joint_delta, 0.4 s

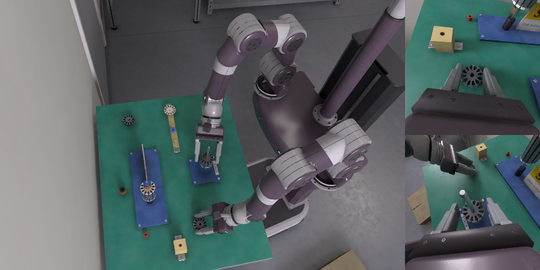R joints -1 6 53 113 111 43 10, 380 -42 112, 34 64 -69, 89 -46 1, 63. L joints 3 21 66 89 155 45 2, 482 142 19, 69 -27 -67, -36 -93 0, 47. Torso joints 675. Base. Camera 696 416 1225, -26 -43 -86, -91 40 8

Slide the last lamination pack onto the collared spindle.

R577485480534420511505500 L489432488557501478513490 B500500500
